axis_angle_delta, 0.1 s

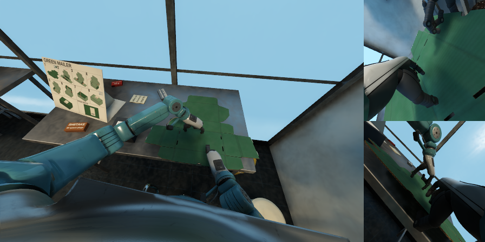R 324 -65 49, 39 12 -91, 87 27 41, 29, tips 16 16 107, 16 77 108, 6 44 74. L 468 17 35, 12 1 -99, -4 100 1, 49, tips 15 -3 124, 15 -90 126, 6 -44 74. Base. Head 11 53. Camera 111 14 596, 59 11 -80, 19 -98 0

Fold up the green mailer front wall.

right position: -0.1 0.0 -1.2; rotation: -0.11 0.55 -0.83 1.8; thumb: 0.0 0.0 0.0; index: 0.0 0.0 -0.1; middle: -0.1 0.0 0.0
left position: -2.1 0.1 -1.2; rotation: 0.03 -1.00 -0.07 1.0; gripper: 5.0; thumb: 0.0 0.1 0.0; index: 0.0 0.0 0.0; middle: 0.0 0.0 0.0
base: 0.0 0.0 0.0
